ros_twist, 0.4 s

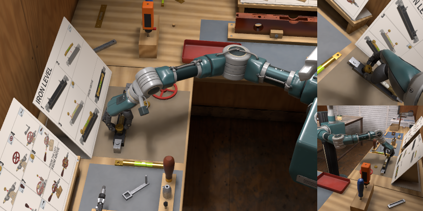R 685 132 59, 0 0 -100, 88 48 0, 29, tips 17 26 124, 24 69 125, 6 71 125, -9 40 62, -21 39 56. Base. Camera 28 1102 1426, 31 -60 -74, -89 -45 -1

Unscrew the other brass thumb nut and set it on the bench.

twist: {linear: {x: 0.000, y: 0.002, z: 0.001}, angular: {x: 0.01, y: 0.01, z: -1.40}}
gripper: {position: 0.008}
thumb: {thumb_x: -0.006, thumb_y: 0.008, thumb_z: -0.002}
index: {index_x: -0.002, index_y: -0.014, index_z: 0.001}
middle: {middle_x: 0.000, middle_y: -0.021, middle_z: 0.002}
ring: {ring_x: -0.002, ring_y: 0.000, ring_z: 0.011}
little: {little_x: -0.001, little_y: 0.000, little_z: 0.010}
cmd_vel: {linear: {x: 0.000, y: 0.000}, angular: {z: 0.000}}
